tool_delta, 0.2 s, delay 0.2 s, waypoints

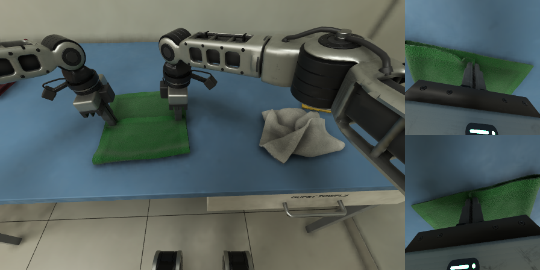R -74 402 392, -9 100 -1, 10 0 -99, 4. L -270 402 371, 9 100 1, -10 0 99, 3. Base. Head 0 52. Camera 1224, 0 79 62, 100 0 0

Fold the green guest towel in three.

R500502490500500499501 L499497490500500500497 B500500500 E500499
